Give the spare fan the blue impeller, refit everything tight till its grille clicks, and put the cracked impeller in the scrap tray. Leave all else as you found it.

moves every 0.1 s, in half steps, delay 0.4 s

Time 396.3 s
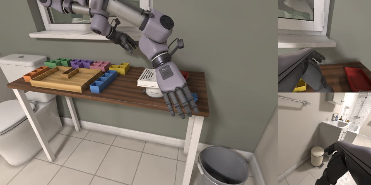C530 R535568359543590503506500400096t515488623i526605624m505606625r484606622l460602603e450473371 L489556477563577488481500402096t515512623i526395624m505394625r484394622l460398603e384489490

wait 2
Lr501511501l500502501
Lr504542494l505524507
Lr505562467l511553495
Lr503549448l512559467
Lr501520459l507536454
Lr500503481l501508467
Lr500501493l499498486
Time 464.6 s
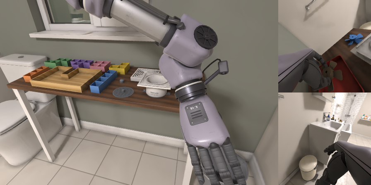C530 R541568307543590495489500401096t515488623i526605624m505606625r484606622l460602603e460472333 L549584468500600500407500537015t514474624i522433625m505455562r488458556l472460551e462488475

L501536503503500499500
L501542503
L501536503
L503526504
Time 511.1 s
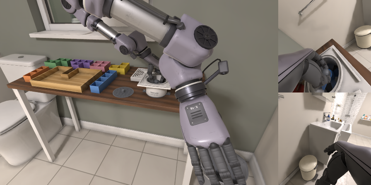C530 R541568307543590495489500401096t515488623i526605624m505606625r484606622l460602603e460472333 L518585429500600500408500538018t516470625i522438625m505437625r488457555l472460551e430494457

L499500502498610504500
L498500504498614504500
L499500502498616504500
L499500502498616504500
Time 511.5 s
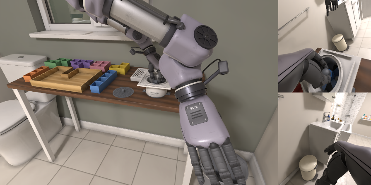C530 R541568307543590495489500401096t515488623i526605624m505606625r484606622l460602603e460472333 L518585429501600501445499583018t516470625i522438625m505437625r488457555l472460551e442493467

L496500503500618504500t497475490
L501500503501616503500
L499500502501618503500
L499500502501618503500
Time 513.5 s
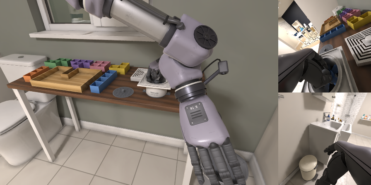C530 R541568307543590495489500401096t515488623i526605624m505606625r484606622l460602603e460472333 L518585430500600500600500509020t520471624i522438625m505435625r488457555l472460551e477494436

Lr500501505l500501504
Ll500501503
Lr500501502l500501502
hold
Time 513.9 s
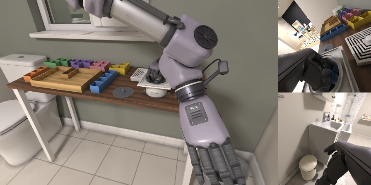C530 R541568307543590495489500401096t515488623i526605624m505606625r484606622l460602603e460472333 L518585430500600499600500509031t516477624i523430625m505431625r489459562l473461556e477494436

L500498500
L500494500
L500478500
L500458500502496501500
L493442501505482503500
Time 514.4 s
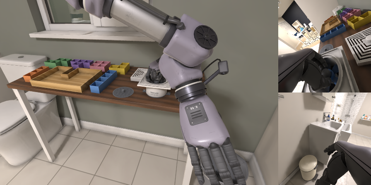C530 R541568307543590495489500401096t515488623i526605624m505606625r484606622l460602603e460472333 L518585430500600500600500510031t515476624i523430625m505430625r489460566l473462559e477494436

L482438500508464506500
L462454501512440512500
L445478503514422518500
L440498504511412523500
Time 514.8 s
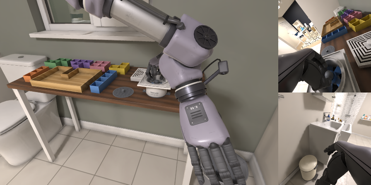C530 R541568307543590495489500401096t515488623i526605624m505606625r484606622l460602603e460472333 L517577430499600501599501515031t515476624i523430625m505430625r489460566l473463559e472495440

L442508505509406527500
L446514507506402529500
L446518507501402530500
L449520509496404527500
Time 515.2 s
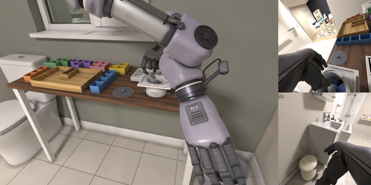C530 R541568307543590495489500401096t515488623i526605624m505606625r484606622l460602603e460472333 L507571430486599507579507561031t515476624i523430625m505430625r489460566l473463559e464495455

L448522511492402525500
L446524511488400525500
L446526511482400523500
L444530511480402519500
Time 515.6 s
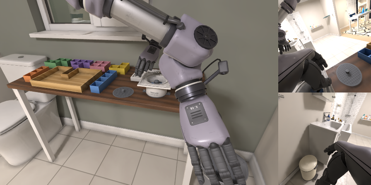C530 R541568307543590495489500401096t515488623i526605624m505606625r484606622l460602603e460472333 L495574431466594492520515597031t515476624i523430625m505430625r489460566l473463559e454490472

L440538513479402516500
L444548511477408511500
L450556511479414507500
L465556508484432506500
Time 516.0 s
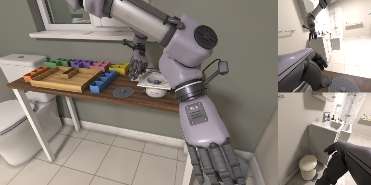C530 R541568307543590495489500401096t515488623i526605624m505606625r484606622l460602603e460472332 L484579431468585457450523583031t515476624i523430625m505430625r489460566l473463559e440483485

L480548504489454504500
L494528499494478499500
hold
hold
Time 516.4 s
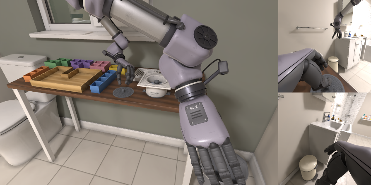C530 R541568307543590495489500401096t515488623i526605624m505606625r484606622l460602603e460472333 L475589432495575434412527538031t515476624i523430625m505430625r489460566l473463559e432485479

hold
L500508500t500499500m500502500
L499518502t500495500i500503500m500505500
L500522500
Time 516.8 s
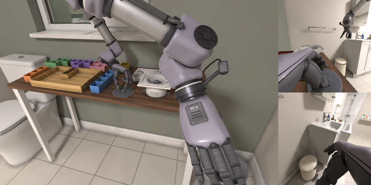C530 R541568307543590495489500401096t515488623i526605624m505606625r484606622l460602603e460472333 L474592432502573432408529528031t515476624i523430625m505430625r489460566l473463559e434488474

L500518500t500496500i500503500m500505500
L500512500t500496500i500503500m500505500
Lt499497500i500503500m500505500
Lt498498500i500503500m500505500
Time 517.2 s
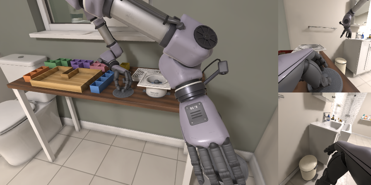C530 R541568307543590495489500401096t515488623i526605624m505606625r484606622l460602603e460472333 L474595432502573432408529528025t515473624i522432625m505435625r489460566l473463559e439491471

Lt498498501i500503501m500500499
Li500503500m500499499
Lt498497500i500505500
Lt498496500i499505500
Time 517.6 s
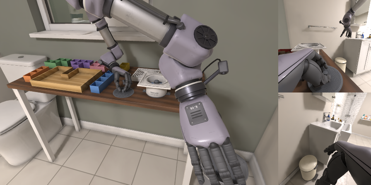C530 R541568307543590495489500401096t515488623i526605624m505606625r484606622l460602603e460472333 L474597433502573432408528528015t517467624i522435625m505439626r489460566l473463559e441492469

Lt498502500i500504500
Li500505500
Lt498503500i499506500m500501500
hold
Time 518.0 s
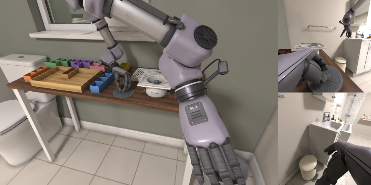C530 R541568307543590495489500401096t515488623i526605624m505606625r484606622l460602603e460472333 L474597433501573432408528529010t517464624i522440625m505437625r489460566l473463559e441492469

Lt499500500i500502499
Lt499494498i500504498m500503499r500499499l500500499
L499498502t500488496i499507497m500505498r500500497l500500497
L499482502t500487496i499508497m500506497
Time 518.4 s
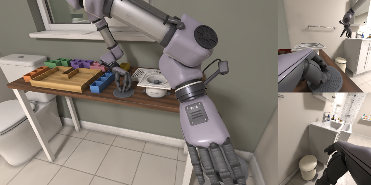C530 R541568307543590495489500401096t515488623i526605624m505606625r484606622l460602603e460472333 L474597432502573432409529528009t516465624i521444626m505438625r489460566l473463559e442492469

L501458503t501490497i500505498m500505498r500500497l500500498
L501430503t501493498i500502499r500500497l500500498
L507410499t501494498i500501500r500500497l500500498
L524408496t501493498m500506498r500500497l500500498
L547418494t501491497i500502499m500507497r500499497l500499498
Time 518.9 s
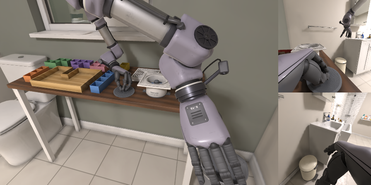C530 R541568307543590495489500401096t515488623i526605624m505606625r484606622l460602603e460472333 L474593433501574432409528529004t516462623i521448624m505438625r489460563l473463556e435489474

L575442492t501490497i500503499r500499497l500499498
L597460492t501491497i500502499l500499498
L613480490t501494498i500501500m500506498r500499498
L615496491l500499499
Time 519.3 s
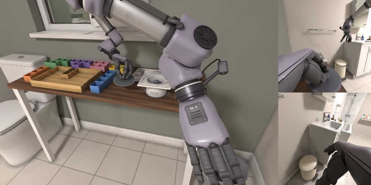C530 R541568307543590495489500401096t515488623i526605624m505606625r484606622l460602603e460472333 L479575432501574433408528529004t516462623i521448625m505438625r489460559l473462554e425476489

L611506491500498500500r500498499
L601508493t501491497i500503499m500507497l500499499
L571516495t501490497m500508497
L544520497t501488496i500504499
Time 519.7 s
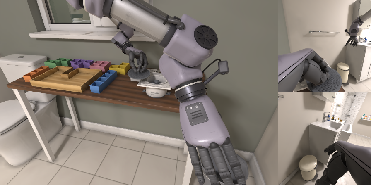C530 R541568307543590495489500401096t515488623i526605624m505606625r484606622l460602603e460472333 L501570431501573432408528529004t516462624i521447625m505438625r488458556l473461552e437478491

L517516497
Lt501490497i500503499
Lt501493498i500501499m500507497
hold
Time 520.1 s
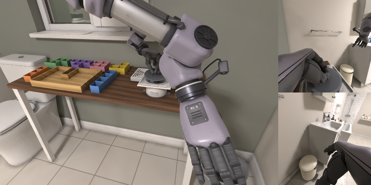C530 R541568307543590495489500401096t515488623i526605624m505606625r484606622l460602603e460472333 L517573429501573432408528528003t516462624i521448625m505438625r488457556l472460551e447483485

Lt501492497
L497504501494500499500
L496506503488500497500
L496508503485500495500
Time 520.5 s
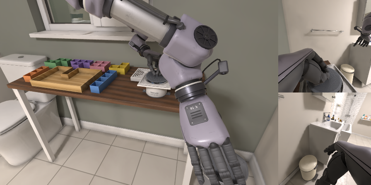C530 R541568307543590495489500401096t515488623i526605624m505606625r484606622l460602603e460472333 L518574429502573432408528528004t516462624i521448625m505438625r488457556l472460551e447484484

L498508504485500495500
L498510504488500497500
L499510502492500498500
L498514499
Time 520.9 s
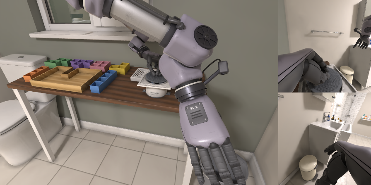C530 R541568307543590495489500401096t515488623i526605624m505606625r484606622l460602603e460472333 L517575430503569427409532526004t516462624i521448625m505438625r488457556l472460551e450485482

L498514499
L500510500
hold
hold
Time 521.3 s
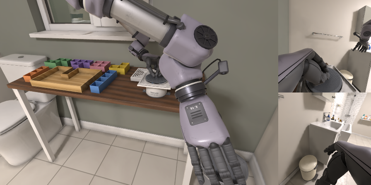C530 R541568307543590495489500401096t515488623i526605624m505606625r484606622l460602603e460472333 L517577430504564423409535524004t516462624i521448625m505438625r488457556l472460551e454488477

hold
Lt500494498i500501500m500505498
L498500499t500498499m500502499
Lt500501500i500499500m500499500
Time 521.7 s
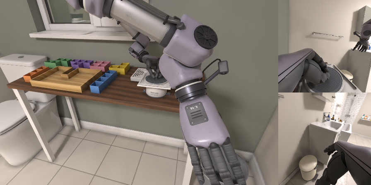C530 R541568307543590495489500401096t515488623i526605624m505606625r484606622l460602603e460472333 L517578430504564423409535524004t517462624i521448625m505438625r488457556l472460551e455488476

L500500500
Lt500501500i500499500
Lt500501500i500498500m500499500
L500498500t500503500i500496500m500497500
L500494500t500507500i501489500m500493499r500501503l500501502
L501474503507500499500t499511501i501484501m500491500r500503506l501502505
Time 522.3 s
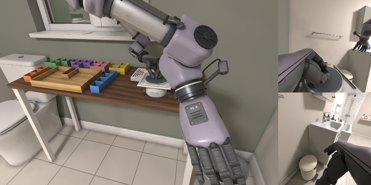C530 R541568307543590495489500401096t515488623i526605624m505606625r484606622l460602603e460472333 L517578430504564423409535524007t516464624i521447625m505437625r488457556l472460551e454488476

L500452504513502500500t499512500i501485500m500490500r500503507l501502505
L496434513527502500500t499510500i501490500r500501506l500501505
L493428519535502501500m500498500r500500504l500500504
L492430521536502500500
L497452516525500499500m500502500
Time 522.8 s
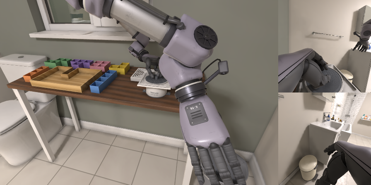C530 R541568306543590495489500401096t515488623i526605624m505606625r484606622l460602603e460472332 L517574430504567425410534525027t516472624i522433625m505428625r489459560l473462554e449484483

L497472516521500499500r500500501
L497484516516498499500
L497488516515496501500
L498492519517494502500
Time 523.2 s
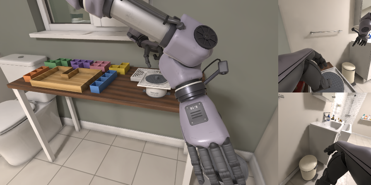C530 R541568307543590495489500401096t515488623i526605624m505606625r484606622l460602603e460472333 L515561435503582443410527534040t515480624i523426625m505424625r489460565l473462559e442471499

L495498524519490502500
L493502528521486503500
L491506531521484501500
L491510533525480503500
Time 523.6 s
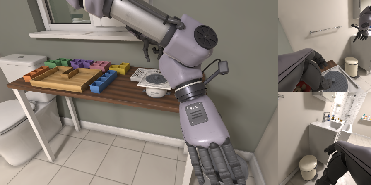C530 R541568307543590495489500401096t515488623i526605624m505606625r484606622l460602603e460472333 L515558439503587451410523536039t515480624i523426625m505426625r489460566l473462559e437469499

L490516539528474507500
L489520541527470509500
L487528554528458511500
L486538571529442514500
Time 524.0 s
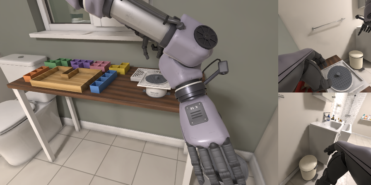C530 R541568307543590495489500401096t515488623i526605624m505606625r484606622l460602603e460472333 L514558446505594466406516530039t515480624i523426625m505426625r489460566l473462559e425472494

L486546584527432513500
L483554596520428510500
L481562595513434506500
L486572571507452503500
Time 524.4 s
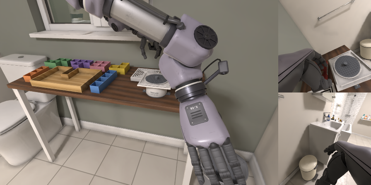C530 R541568307543590495489500401096t515488623i526605624m505606625r484606622l460602603e460472333 L511562456503599486400504507039t515480624i523426625m505426625r489460566l473462559e420474489

L493578537504474500500
L497570512
L496558503502496501500
L499532502
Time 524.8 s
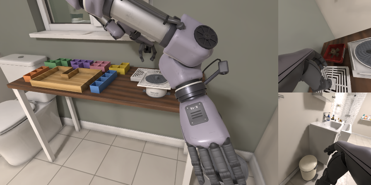C530 R541568307543590495489500401096t515488623i526605624m505606625r484606622l460602603e460472333 L507574476500600499408499461039t515480624i523426625m505426625r489460566l473462559e422479484

hold
hold
hold
L502508501t500499500m500501500
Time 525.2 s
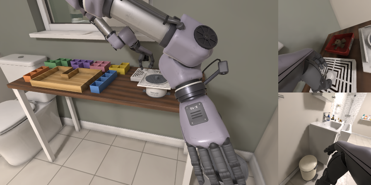C530 R541568307543590495489500401096t515488623i526605624m505606625r484606622l460602603e460472333 L507587478500600500411500454039t515480624i523426625m505426625r489460566l473462559e426485477

L502516501t500496500i500504500m500505500
L500520500
L500518500t500497500i500504500m500505500
L500512500t500497500i500504500m500505500
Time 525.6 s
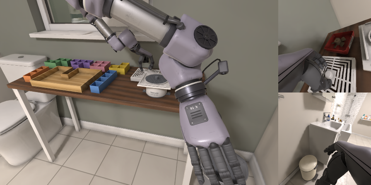C530 R541568307543590495489500401096t515488623i526605624m505606625r484606622l460602603e460472333 L507588478500600500411500454039t515480624i523426625m505426625r489460566l473462559e426485477

Lm500505500
Lt500497500i500504500m500505500
Lt500497500i500503500m500505500
Lt500497500i500503500m500505500
